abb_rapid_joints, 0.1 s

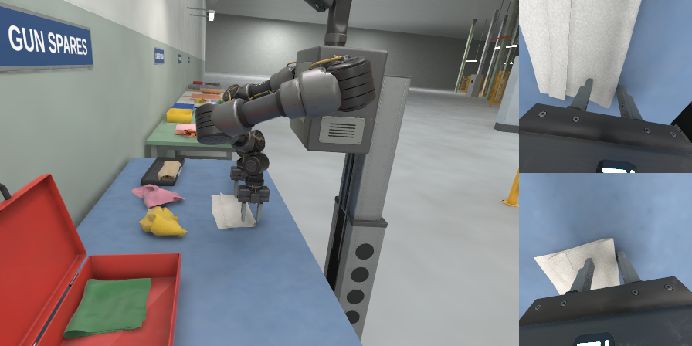R joints 69 43 -122 126 -57 -41 68, 292 -282 818, 3 0 -100, -99 -15 -3, 43. L joints 69 -19 -121 99 -70 -25 128, 259 -60 819, 3 1 -100, -99 -14 -3, 45. Torso joints 841. Base. Camera 312 1004 1351, -7 -95 -32, -100 4 7
T_ROB_R: MoveAbsJ [68.6,42.6,-122.4,125.9,-57.1,-40.9,67.6], vmax, fine, tool0;
T_ROB_R: g_MoveTo 43.4;
T_ROB_L: MoveAbsJ [69.0,-19.5,-121.4,99.1,-70.4,-24.6,128.3], vmax, fine, tool0;
T_ROB_L: g_MoveTo 44.6;
Set_torso [841.1];
Set_base [0.0,0.0,0.0];

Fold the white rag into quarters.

T_ROB_R: MoveAbsJ [68.1,42.8,-122.3,125.5,-56.4,-41.1,66.7], vmax, fine, tool0;
T_ROB_L: MoveAbsJ [68.2,-19.2,-121.1,98.5,-70.8,-25.2,127.6], vmax, fine, tool0;
